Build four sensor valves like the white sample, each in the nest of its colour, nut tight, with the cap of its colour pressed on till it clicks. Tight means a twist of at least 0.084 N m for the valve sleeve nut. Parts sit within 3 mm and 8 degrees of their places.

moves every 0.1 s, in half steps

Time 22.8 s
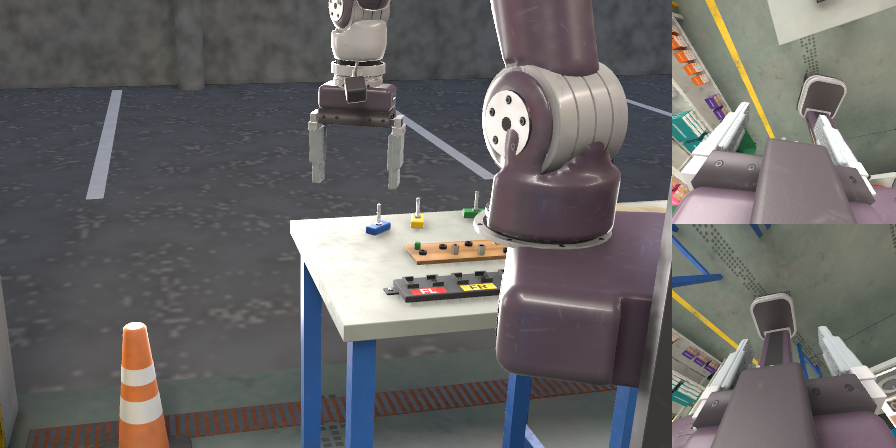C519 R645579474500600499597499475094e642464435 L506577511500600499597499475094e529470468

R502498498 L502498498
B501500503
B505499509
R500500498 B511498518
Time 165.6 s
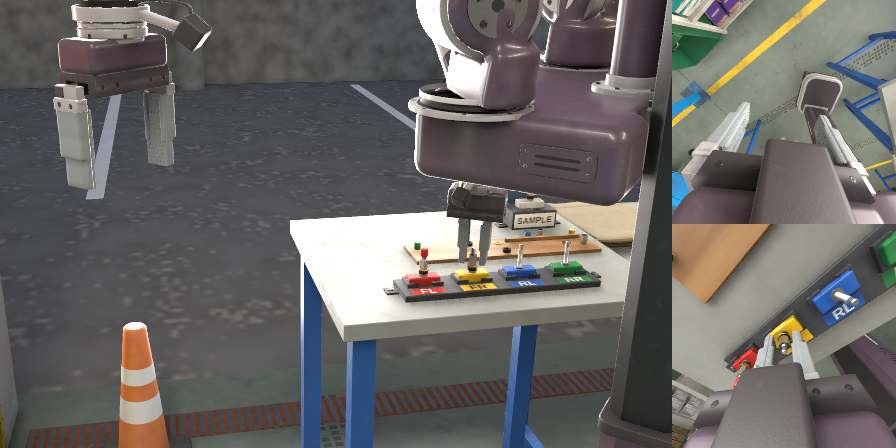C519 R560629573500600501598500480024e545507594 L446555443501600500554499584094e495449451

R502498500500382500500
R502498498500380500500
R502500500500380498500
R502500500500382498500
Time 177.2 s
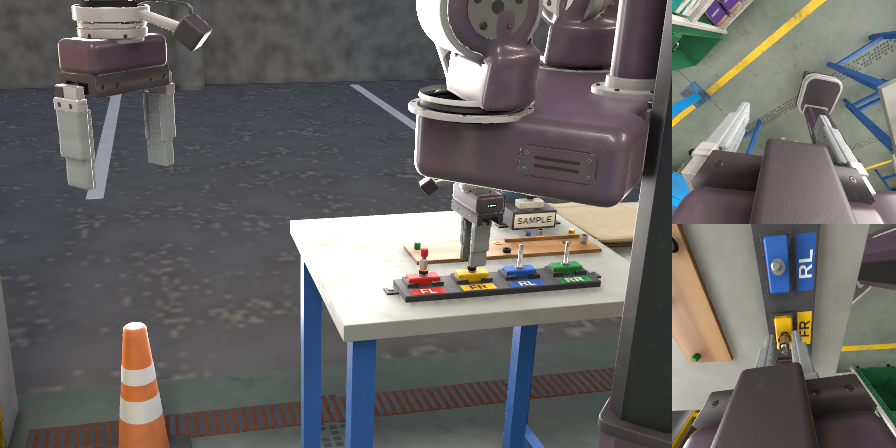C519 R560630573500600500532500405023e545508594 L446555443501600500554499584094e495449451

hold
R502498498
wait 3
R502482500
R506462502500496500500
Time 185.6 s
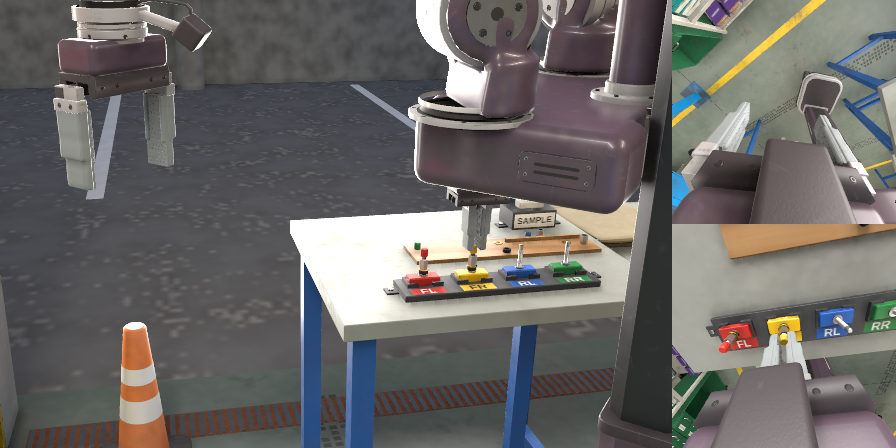C519 R560623573499600500597501525011e546500594 L446556443501600500554499584094e496451451

R502490500
R502492498
hold
hold
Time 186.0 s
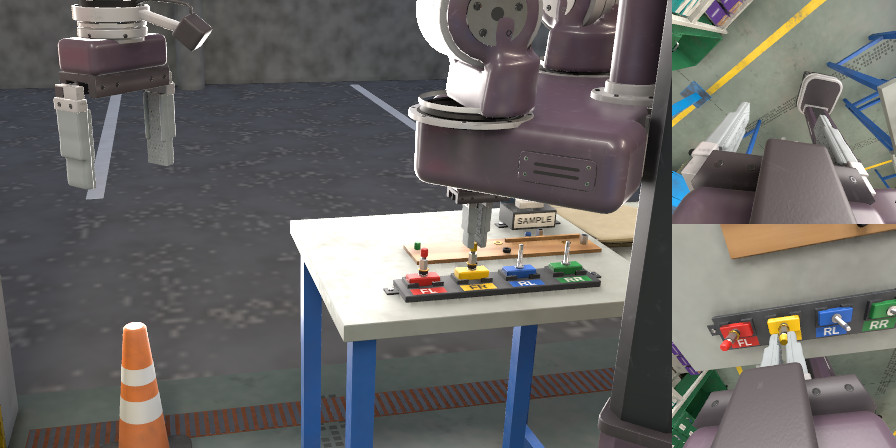C519 R560622573499600500597501525011e546499593 L446555443501600500554499584094e496451451

hold
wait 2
R504498500
hold
hold
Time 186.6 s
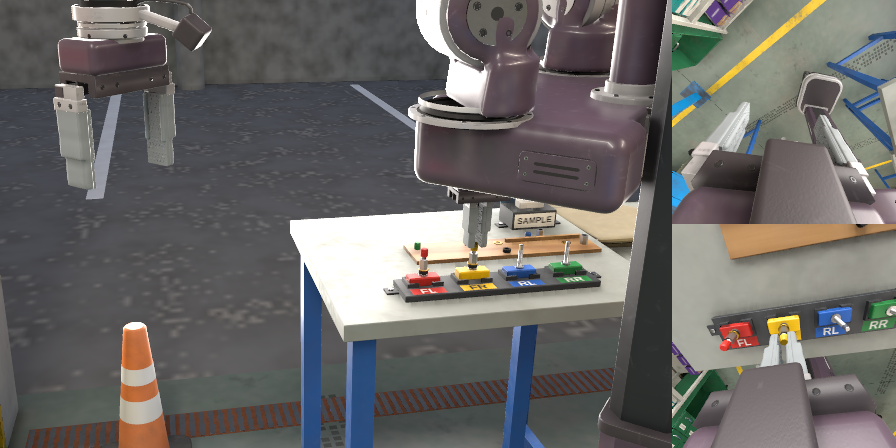C519 R561621573499600500597501525011e546499594 L446555443501600500554499584094e496451451

hold
R502504500
R502508500
hold
hold
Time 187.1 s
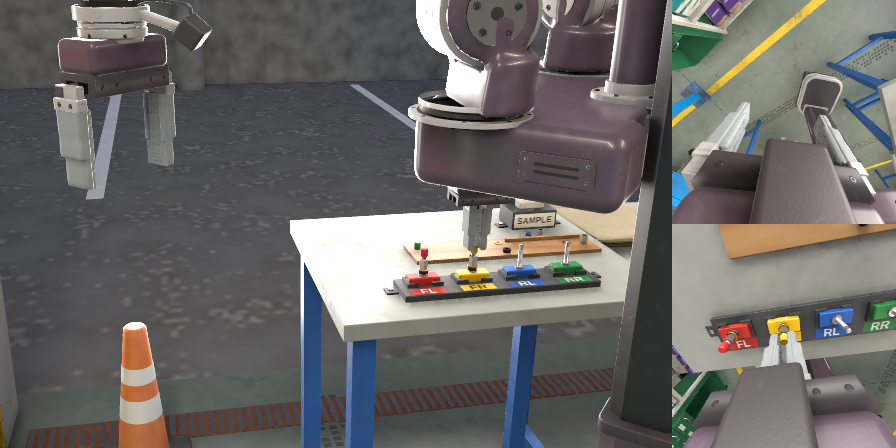C519 R560623573499600500597501525011e546500594 L446555443501600500554499584094e496451451

hold
R502500500500500500512
hold
hold
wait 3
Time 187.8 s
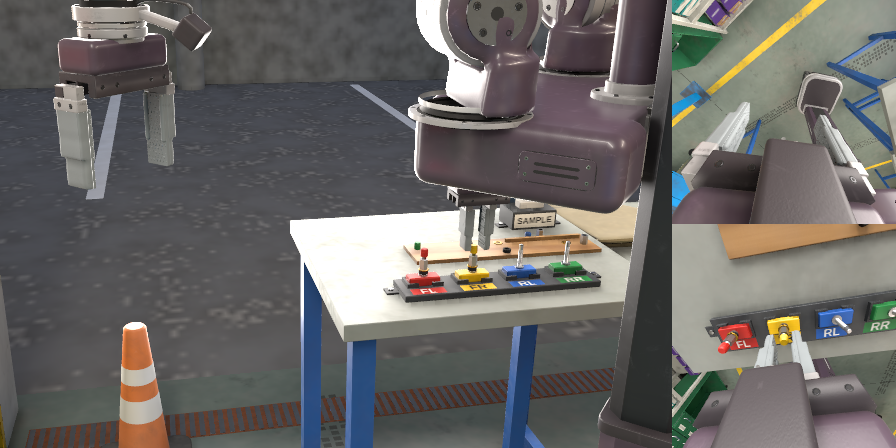C519 R561623573499600500597501525023e546500594 L446555443501600500554499584094e496451451

R502482498
R506468504
R523476533
R544494565500502500500
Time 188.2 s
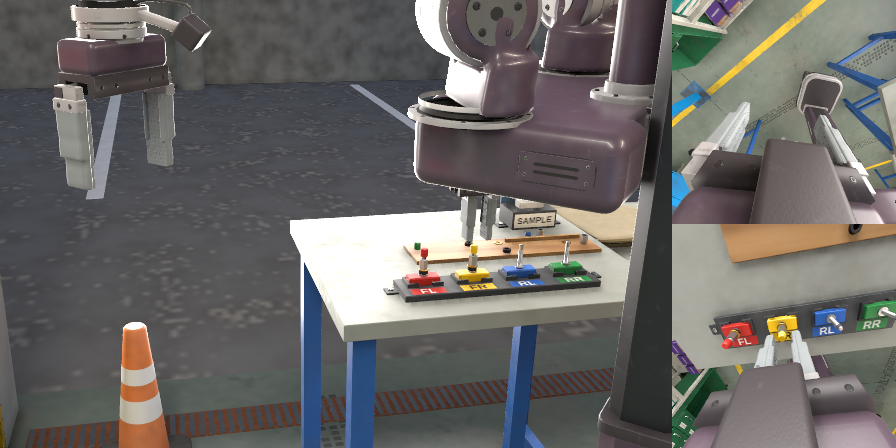C519 R562619576499600500597501525023e551495596 L446556442501600500554499584094e496451452

R558518587
R564536598500502498500
R564542598500504498500
R558538591
